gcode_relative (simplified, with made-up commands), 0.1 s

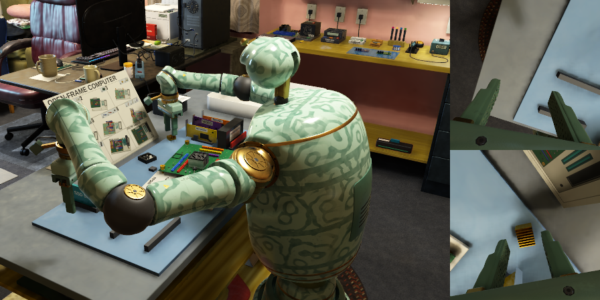R 664 -278 871, 0 -1 -100, 90 -43 0, 42. L 442 421 1003, 0 0 -100, 17 -99 0, 63. Base. Camera -293 1085 1595, 42 -80 -44, -88 -47 2

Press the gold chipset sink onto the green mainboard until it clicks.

T1 G91 G1 X0.2 Y0.0 Z-0.3
